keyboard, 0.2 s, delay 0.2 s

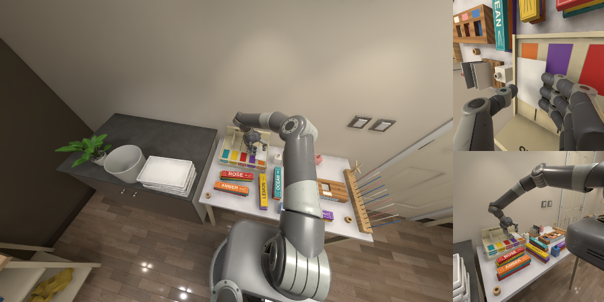R 226 828 645, 50 86 -11, -84 51 19, 43, tips 0 -34 176, 30 33 178, 0 33 179, -30 33 178. Base. Camera 950, 0 79 61, 100 0 0

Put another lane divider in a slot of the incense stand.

> x2 middle 0 0 -1 ring 0 0 -1
